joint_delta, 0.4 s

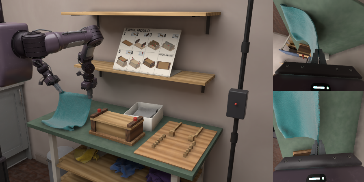R joints 96 18 -125 78 -49 7 -118, 578 -90 1035, 15 10 -98, 99 0 15, 3. L joints 84 42 -121 69 -24 42 58, 578 174 1034, 4 -70 -71, 97 19 -13, 3. Torso joints 939. Base. Camera -702 -1145 1588, 84 46 -30, 48 -88 0

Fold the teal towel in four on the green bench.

R466465488412524519470497 L459436504383514545496497 B500500500
